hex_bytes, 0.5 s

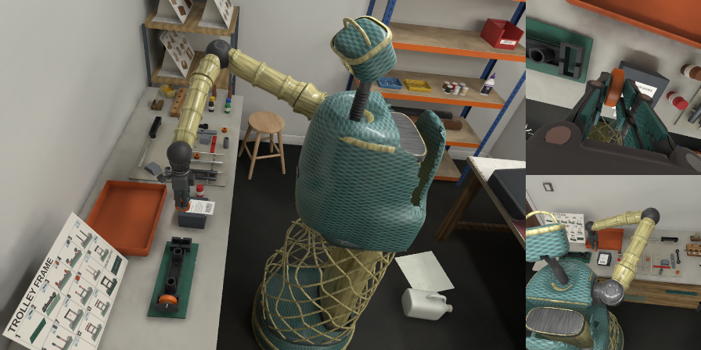R -211 1039 1012, 0 100 0, 2 0 100, 21. Base. Camera 1223, 7 65 75, 99 -10 0

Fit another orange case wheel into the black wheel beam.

78F3379C6800800800E9E800800800
